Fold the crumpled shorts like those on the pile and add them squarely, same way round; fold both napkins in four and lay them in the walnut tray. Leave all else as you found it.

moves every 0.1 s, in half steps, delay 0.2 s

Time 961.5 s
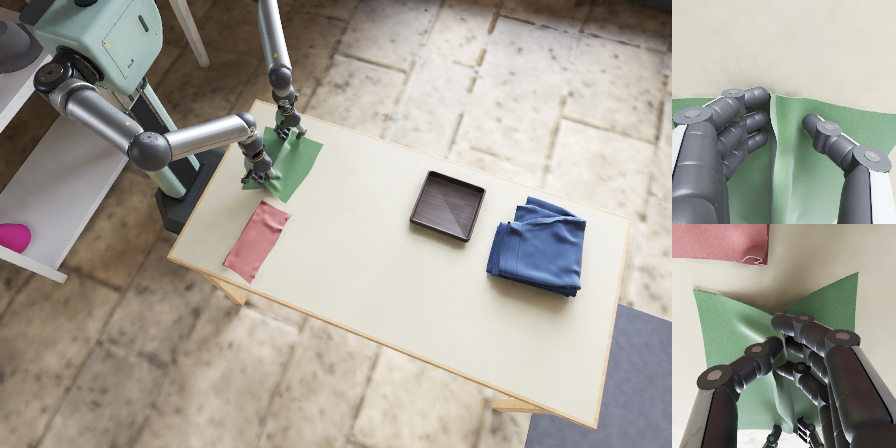C568 R422845437499600500407499536000t500490644i523499644m500508648r477497644e372736398 L444857489499600500593501464029t500525645i523478646m500478646r477479646e431746551

Lt500496500m500504500r500504500
Li500503500m500504500r500504500
Lt500496501i500503501m500504501r500504501
L498504504i500503501m500504501r500504501
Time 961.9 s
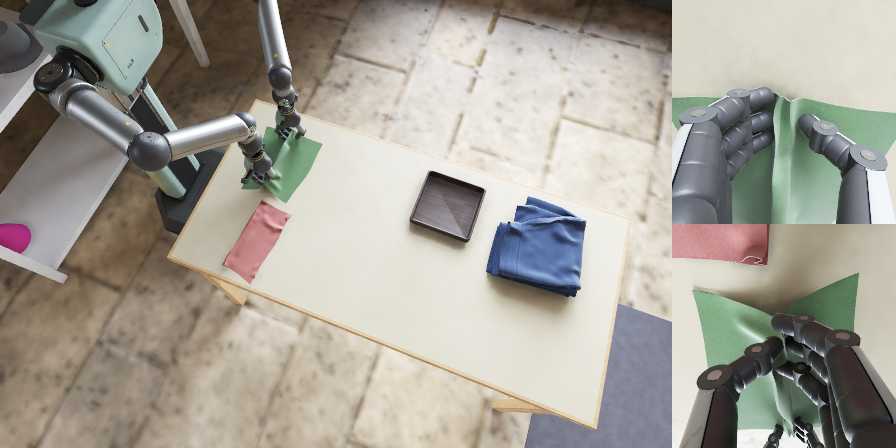C568 R422845437499600500407499536000t500490644i523499644m500508648r477497644e372736398 L444857489499600500593501464021t500521644i523482646m500483646r477483646e431746551

Lt500496500i500504500m500504500r500505500
Lt500495500i500505500m500505500r500506500
Lt500495500i500505500m500505500r500506500
L497506502i500504500m500505500r500506499
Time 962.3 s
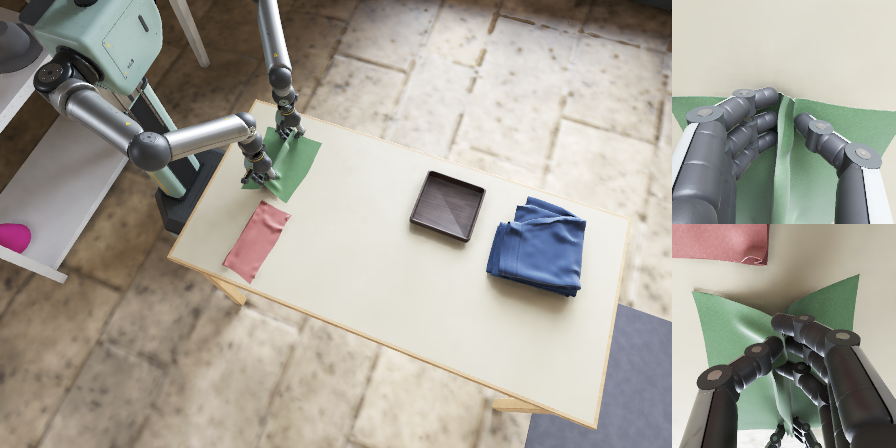C568 R422845437499600500407499536000t500490644i523499644m500508648r477497644e372736398 L444857489499600500593501464013t500518645i523486646m500487647r477488647e431746552

Lt500496500i500504500m500505500r500506499
Lt500496500i500504500m500505500r500506500
Lt500496500i500504500m500505500
Lt500496500i500504500m500505500r500504500
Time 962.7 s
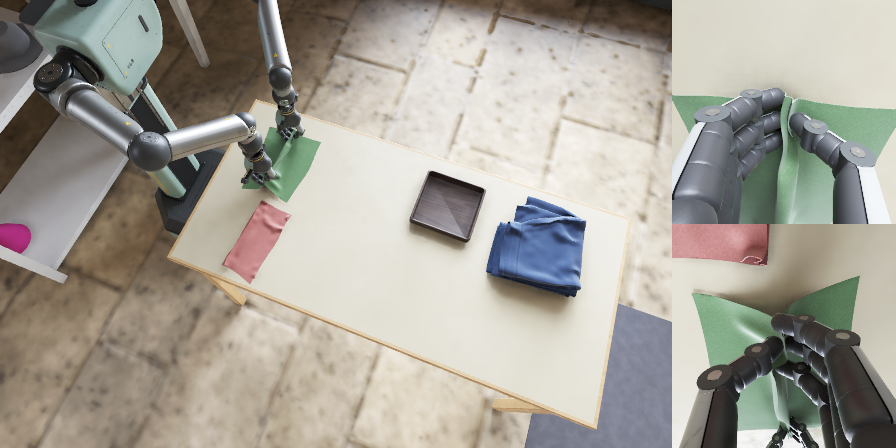C568 R422845437499600500407499536000t500490644i523499644m500508648r477496644e372736398 L444857489499600500593501464002t500513645i523492646m500493647r477495646e431746551

L498504504t500501500i500504500m500500499
Li500504500m500500499
Li500504500
L498506504t500495498i500501499m500504499r500503498
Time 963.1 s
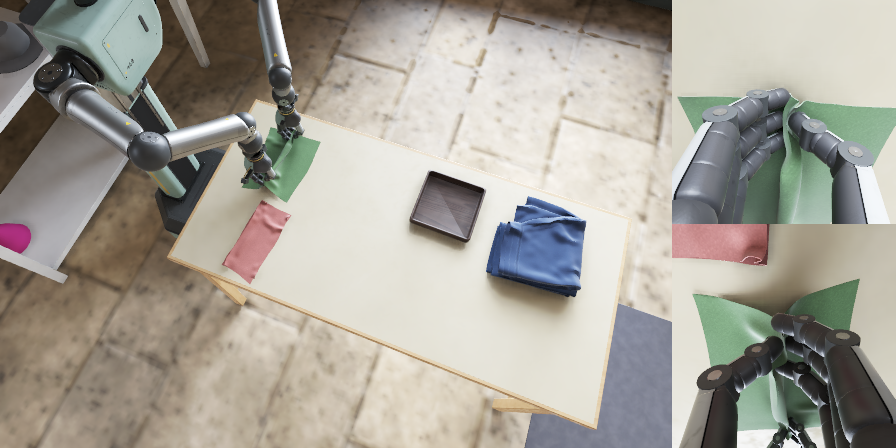C568 R422845437499600500407499536000t500490644i523499644m500508648r477496644e372736398 L444856489499600500593501464002t500513645i523496646m500494647r477499647e431746551

Lt500491497i500501499m500506499r500505498
Lt500487495i500503498m500508497r500506497
hold
hold
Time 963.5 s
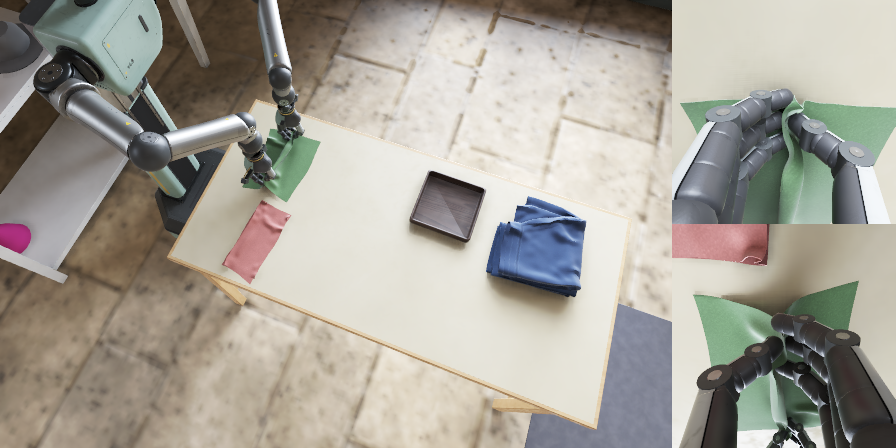C568 R422845437499600500407499536000t500490644i523499644m500508648r477497644e372736398 L444857489499600499593501464001t500512644i523498646m500494647r477501646e431746552

hold
Li500501499
L497504502
hold
hold
L498506504
hold
hold
L498504504
hold
L498506504
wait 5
L498504504
hold
hold
L498506504
hold
hold
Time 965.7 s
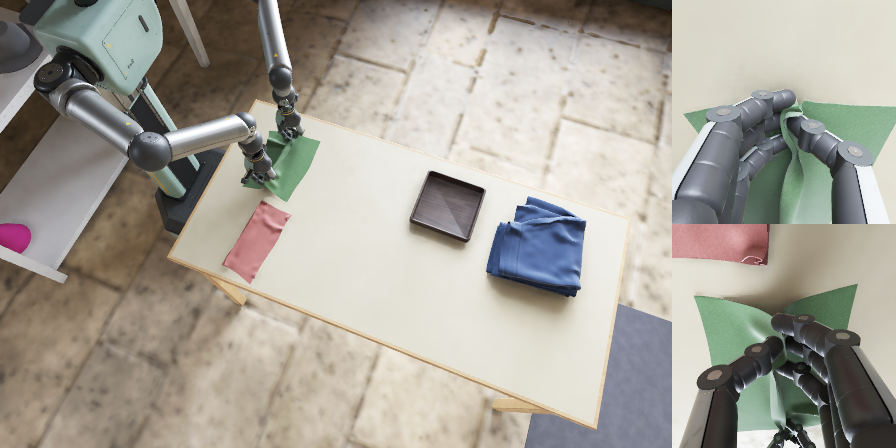C568 R422845437499600500407499536000t500490644i523499644m500508648r477497644e372736398 L444857489499600499593501464000t500511644i523500644m500493647r477501646e431746551

R500496500 L498496504502500499500
R500494500 L496486505
R498488501 L498472504
R498484501 L499458506
R498480501 L499454506
